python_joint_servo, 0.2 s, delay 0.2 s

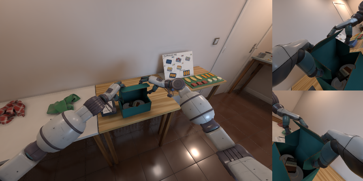R joints 38 34 -18 96 89 -48 -44, 760 -153 192, 37 53 -77, 48 60 64, 66, tips 23 15 154, 30 102 155, 6 101 155. L joints 44 39 -47 115 8 -36 47, 720 28 189, 56 -35 -76, -68 33 -65, 65, tips 22 -17 154, 30 -102 155, 6 -101 155. Torso joints 550. Base. Head -7 39. Camera 138 -11 681, 77 -9 -63, -12 -99 0
right.servo_j([0.665, 0.587, -0.308, 1.668, 1.547, -0.831, -0.764])
right.gripper.move(0.066)
right.move_thumb(0.023, 0.015, 0.154)
right.move_index(0.030, 0.102, 0.155)
right.move_middle(0.006, 0.101, 0.155)
left.servo_j([0.769, 0.688, -0.826, 2.005, 0.136, -0.634, 0.813])
left.gripper.move(0.065)
left.move_thumb(0.022, -0.017, 0.154)
left.move_index(0.030, -0.102, 0.155)
left.move_middle(0.006, -0.101, 0.155)
torso.move(0.550)
base.move(0.000, 0.000, 0.000)
head.move(-0.122, 0.681)

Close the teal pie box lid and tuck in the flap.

right.servo_j([0.502, 0.503, -0.166, 1.685, 1.743, -0.776, -1.206])
right.gripper.move(0.065)
right.move_thumb(0.022, 0.015, 0.154)
right.move_index(0.030, 0.101, 0.155)
left.servo_j([0.542, 0.602, -0.699, 2.003, -0.255, -0.437, 0.795])
left.move_thumb(0.023, -0.015, 0.154)
left.move_index(0.030, -0.101, 0.155)
